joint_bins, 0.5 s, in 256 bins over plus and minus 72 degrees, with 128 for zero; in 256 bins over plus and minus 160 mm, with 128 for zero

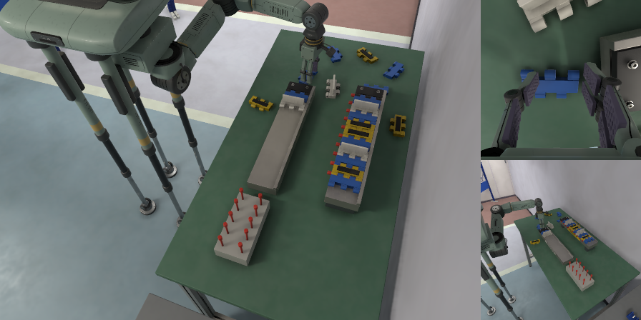R joints -80 109 87 94 71 91 -2, 678 267 49, 0 0 -100, -22 -98 0, 59. Torso joints 588. Base. Camera 910 -823 1035, -28 51 -81, 93 37 -9

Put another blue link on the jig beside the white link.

128 126 130 130 130 125 128 126 128 128 128 128
